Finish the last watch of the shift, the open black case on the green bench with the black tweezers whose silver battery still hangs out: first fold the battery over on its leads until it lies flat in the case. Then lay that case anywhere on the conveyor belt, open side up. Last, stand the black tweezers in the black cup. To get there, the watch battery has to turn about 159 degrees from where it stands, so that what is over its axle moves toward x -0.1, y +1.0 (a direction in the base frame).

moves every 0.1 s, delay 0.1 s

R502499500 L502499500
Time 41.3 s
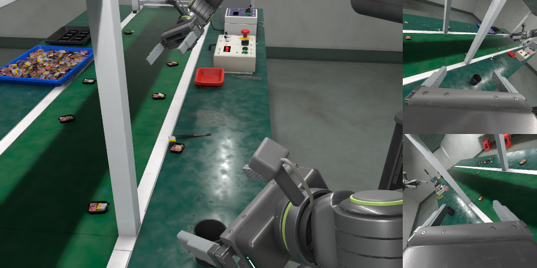C531 R476595498458532415426542552110e546525567 L506585345445544571566471569110e597571346

R501501500499502500500
R500505500497506499500
R498509501498510497500
R497513502502513493500
R498516503505514491500
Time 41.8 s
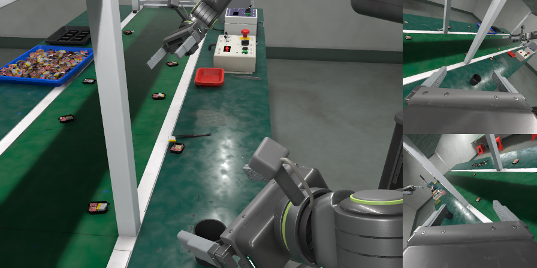C531 R475598499450532420434546559110e549529567 L506585345445544571566471569110e597571346

R498517503506514490500
R498516503506513489500
R499516504506513489500
R499515504506512489500
R501514502505509490500
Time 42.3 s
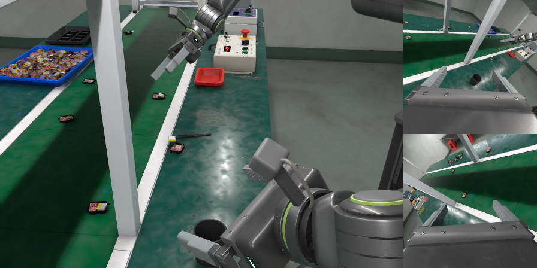C531 R473609500440551439462549578110e551532567 L506585345445544571566471569110e597571346

R501513501504508491460
R499513503505510490460
R499514504506511488460
R501515504506511487500
R502516503506511486460
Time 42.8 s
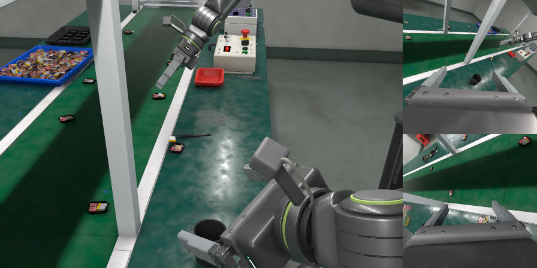C531 R471617502442569456488546588097e550537565 L506585345445544571566471569110e597571346

R502516503505510486460
R502516502504510486472
R502516502504509485500
R502515502504509485500
R503515502504509485500
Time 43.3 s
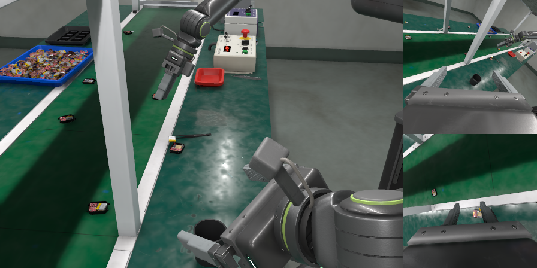C531 R472627503457586473517537591047e547546561 L506585345445544571566471569110e597571346

R504514502504508485500
R504513501503508484500
R503513501502508484500
R504512500501508484500
R505511500501509484500
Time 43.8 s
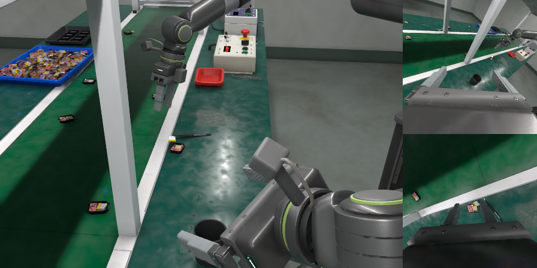C531 R473636504482597483541523588047e541556553 L506585345445544571566471569110e597571346

R505510500501508484500
R505510500500508484500
R504510499500509485500
R505510498499509485500
R504510498499507488500
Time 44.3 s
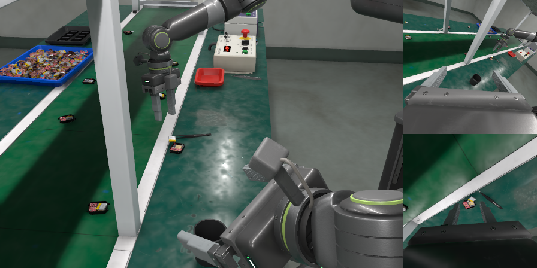C531 R475642504509598484559507580047e534564543 L506585345445544571566471569110e597572346

R504510498499506493500
R503506499500504497500
R502502500500502499500
hold
hold
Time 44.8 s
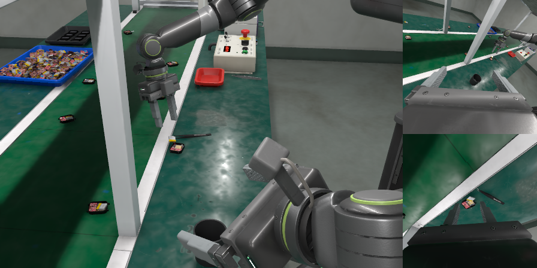C531 R476646503518597481566502575047e531568538 L506585345445544571566471569110e597572346

hold
hold
hold
R502498500
hold
R502498500
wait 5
R504509498
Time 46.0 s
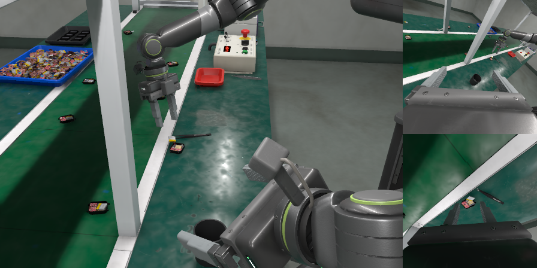C531 R476646503518597482566502575047e531567538 L506585345445544571566471569110e597572346

R506519497
R507523496
R507522496
R506518496
R504513497
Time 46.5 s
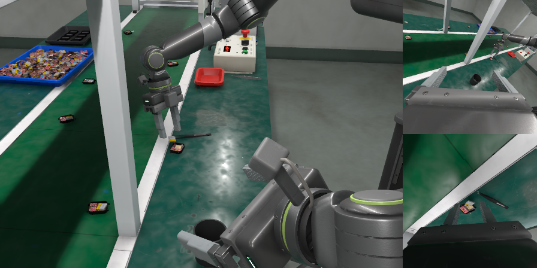C531 R479655502518597482566502575047e533573533 L506585345445544571566471569110e597572346

R502507499
hold
hold
R502499500500500500476
R502499500
hold
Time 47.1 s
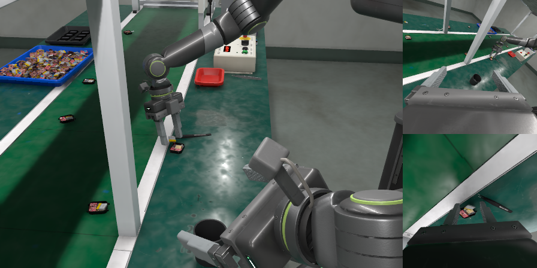C531 R479659501518597482566502575047e533575530 L506585345445544571566471569110e597572346

hold
hold
hold
hold
R501498500503500503495
R501497499507500507500
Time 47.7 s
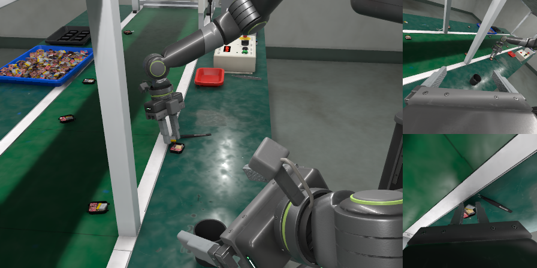C531 R479659501518597482566502575027e533575530 L506585345445544571566471569110e597572346

R502497500511499510500
R502497500513500512500
R502497499514500513500
R502497499514500514500
R502497499513500514500
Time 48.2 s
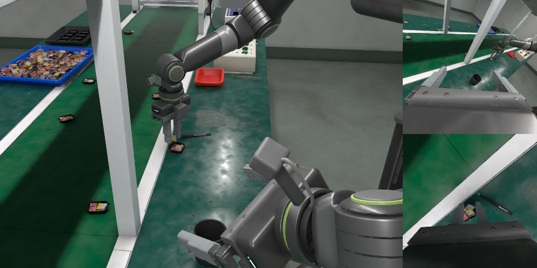C531 R480658501497600504566499575026e542578532 L506585345445544571566471569110e597572346

R502497499513500513500
R501497499514500513500
R501497499514500514500
R502497499514500514500
R503498499514500513500
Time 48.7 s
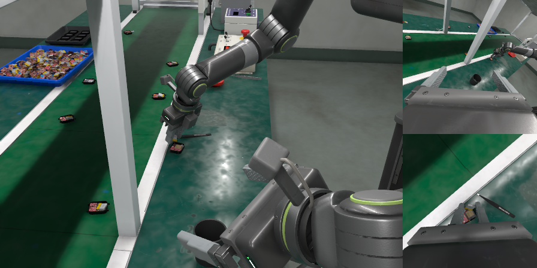C531 R480657500471591529566497575026e553586525 L506585345445544571566471569110e597572346

R503498499514500513500
R502498499514500514500
R502498499514500514500
R502498499514500514500
R502498499514500513500
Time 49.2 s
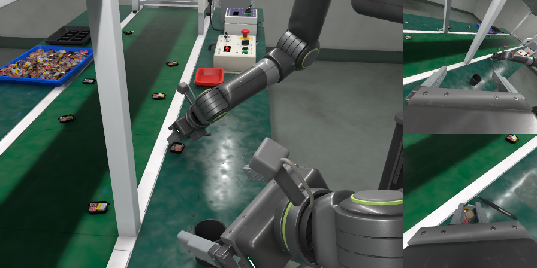C531 R481656500450571550568495574026e565593512 L506585345445544571566471569110e597572346

R502498498514500513500
R502499498512500511500
R502499499509499509511
hold
hold
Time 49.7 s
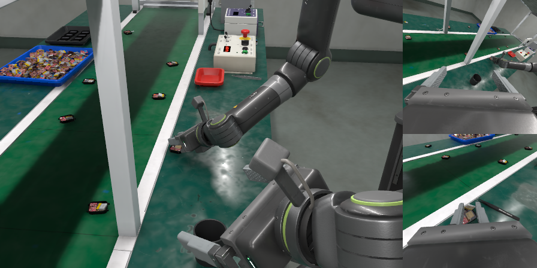C531 R481656499438547562568494573026e570597501 L506585345445544571566471569110e597572346

hold
hold
R501499500
R501498500
R502490502
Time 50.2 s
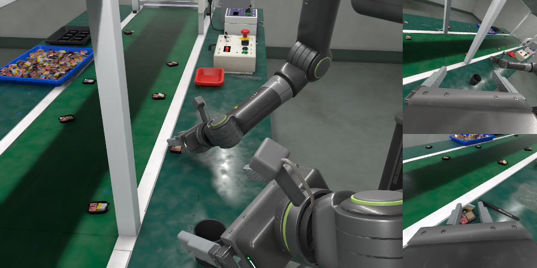C531 R481656499438547562568494573037e570597501 L506585345445544571566471569110e597572346

R502483505
R503484510
R505489513
R505497512
R504505508
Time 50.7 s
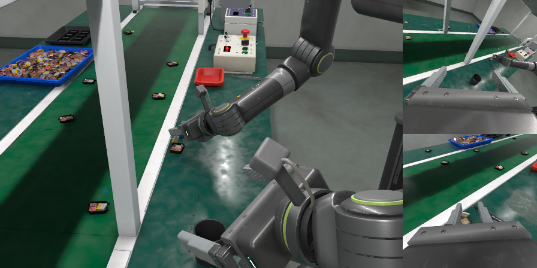C531 R483650503438547562568494573037e573595506 L506585345445544571566471569110e597572346

R505508501497501498500
R506507496494501496500
R508509494490501493500
R508512494488502491500
R505510495488502491500
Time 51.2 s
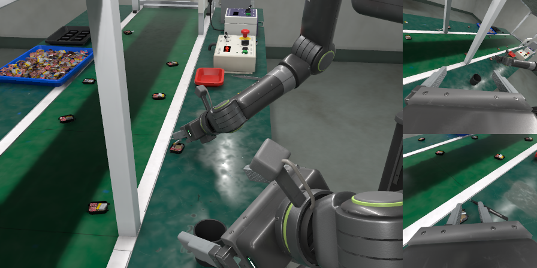C531 R486654502443559557569496572037e574595508 L506585345445543571566471569110e597571346

R503509497488501491500
R502508499489501492500
R501505500492501494500
R501502500495501496500
R502501500
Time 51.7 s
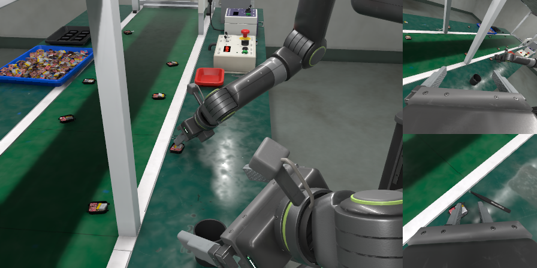C531 R487659501454576546571500571037e570593514 L506585345445544571566471569110e597571346

hold
hold
hold
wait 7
R500497500501498500534
R500493500501495501500
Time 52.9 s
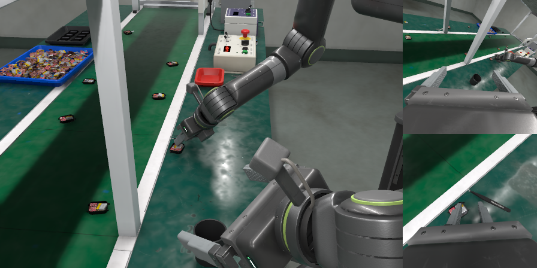C531 R487659501455577545571500571037e569593515 L506585345445544571566471569110e597571346

R498490498501489502500
R497489496501484502500
R496490494501482503500
R495492493502482503500
R494494492502482503500
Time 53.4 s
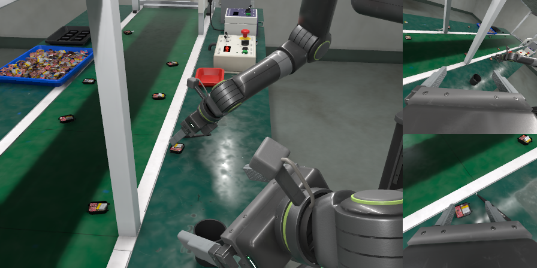C531 R485654499442574533550500587071e574591519 L506585345445544571566471569110e597572346

R494496490501482503500
R495499492501485502500
R496500494501489502500
R498500496500494501500
hold
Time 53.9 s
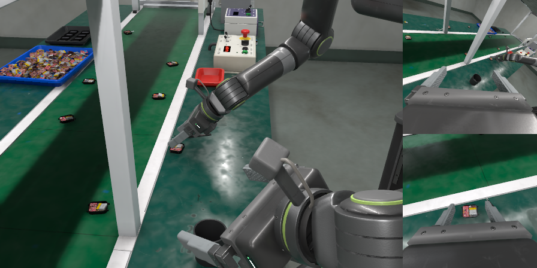C531 R482653495432571518525500597071e576589523 L506585345445544571566471569110e597571346

hold
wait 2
R501507500500501501500
R501515501500502501500
R501516500
R501513500
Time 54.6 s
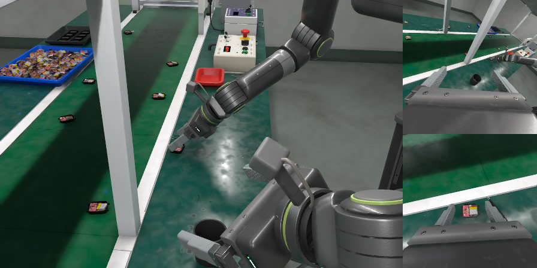C531 R481657495431570518526500597071e576590521 L506585345445544571566471569110e597571346

R502507500
hold
hold
R501499500500500500466
hold
hold
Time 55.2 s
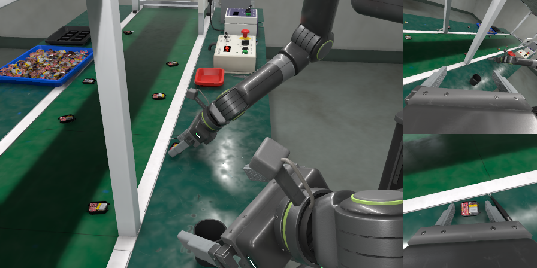C531 R482660495432571518526500597071e576590520 L506585345445544571566471569110e597571346

hold
hold
hold
hold
hold
R500498501500500500492
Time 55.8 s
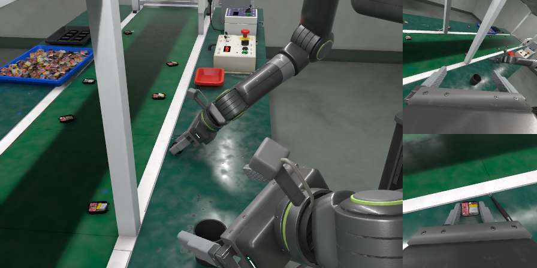C531 R481661495432571518526500597043e576590520 L506585345445544571566471569110e597571346

R497491502
R493484503
R483482507500499500500
R471484512500497500500
R462491515500496500500
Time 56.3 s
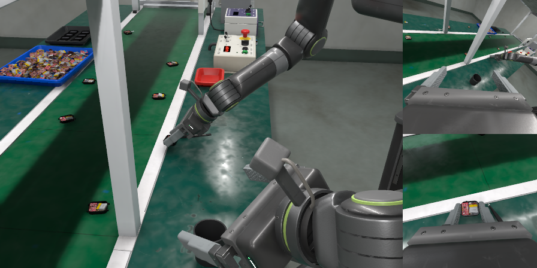C531 R475654497431571518525500597043e572589523 L506585345445544571566471569110e597571346

R459498516500496500500
R461505514500496500500
R467510512500496500500
R478512509
R488512506500499501500
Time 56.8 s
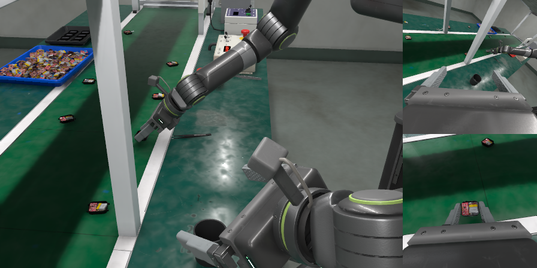C531 R454657505431571512518500598043e553585527 L506585345445544571566471569110e597571346

R495510503
R499508501
R501505500
hold
hold
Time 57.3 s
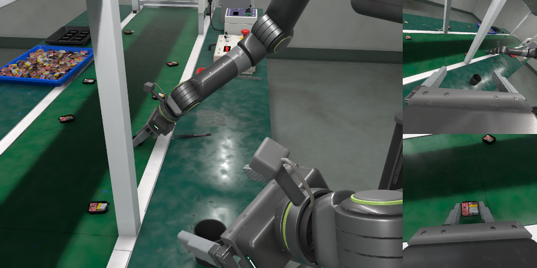C531 R452662506430570512517500599043e549586523 L506585345445544571566471569110e597572346

R501499500500500500523
hold
hold
hold
R501499499
hold
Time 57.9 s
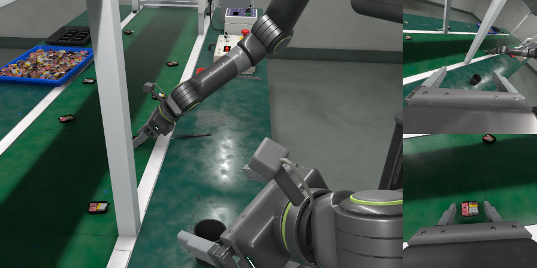C531 R451662506430570512517500599066e549586523 L506585345445544571566471569110e597572346

R501498500
R503492500
R507484500
R515476501500498500500
R524471503500495500500
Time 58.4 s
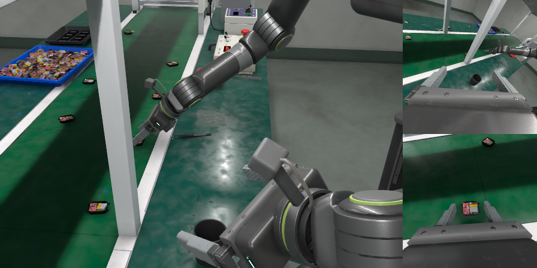C531 R453657506430570512517500599066e550585526 L506585345445544571566471569110e597572346

R534473505500491500500
R542478505500487500466
R546485506500486500500
R548492507500486500500
R549499508500486500500
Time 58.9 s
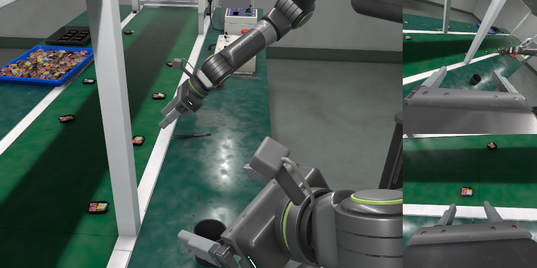C531 R474646509429571498496500600065e566575544 L506585345445544571566471569110e597572346

R547503508500487500500
R539506506500490500500
R528507504499494500500
R515505502499497500500
R506501501
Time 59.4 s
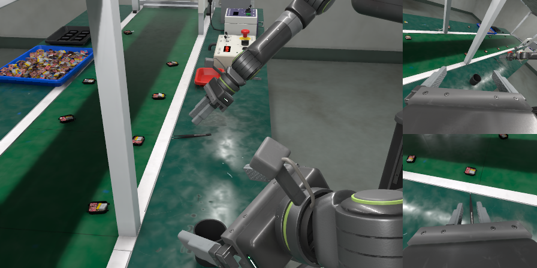C531 R494648512431571484478500598032e583566551 L506585345445544571566471569110e597571346

R502500501
hold
hold
hold
R500508500
R498518501501501500500
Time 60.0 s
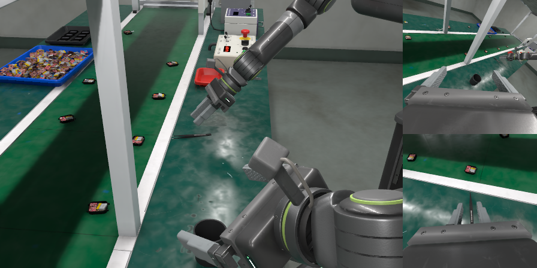C531 R495649513431571484478500597032e584566551 L506585345445544571566471569110e597571346

R497521500
R498519500
R500515500
R501511501
R501506500
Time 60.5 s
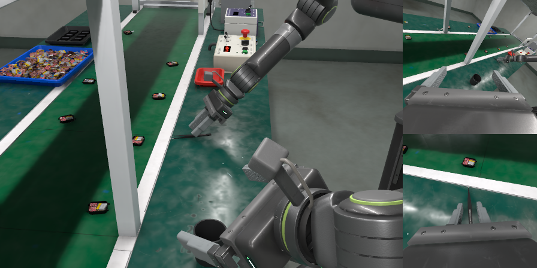C531 R493659513431571485479500598032e583573544 L506585345445544571566471569110e597571346

hold
hold
R502499500500500500474
hold
hold
R501499500
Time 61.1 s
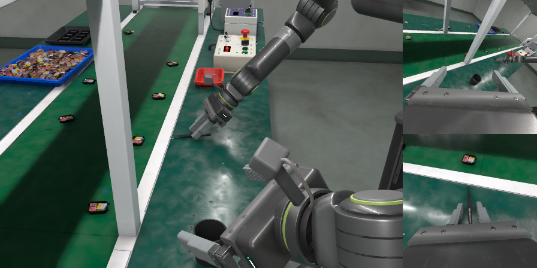C531 R493661513431571485478500598031e582574543 L506585345445544571566471569110e597571346

hold
hold
R501497500
R501490498499499501500
R501482496498499502500
